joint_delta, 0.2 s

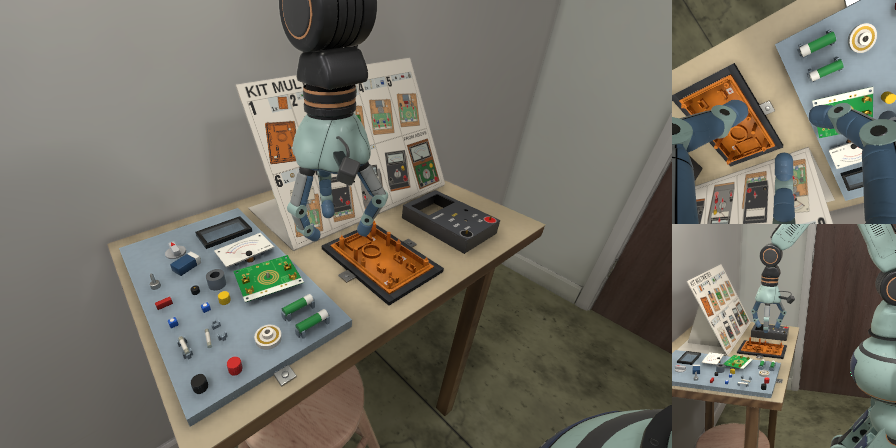R joints -8 18 120 -2 35 -33, 396 60 131, 0 0 -100, 74 68 0, 56, tips 0 -43 147, 28 16 147, -28 16 147. Torso joints 290. Camera 33 255 399, 73 -40 -55, -49 -87 -1

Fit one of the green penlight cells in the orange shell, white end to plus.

R476530500494471619484t500512500i496497500m505497500
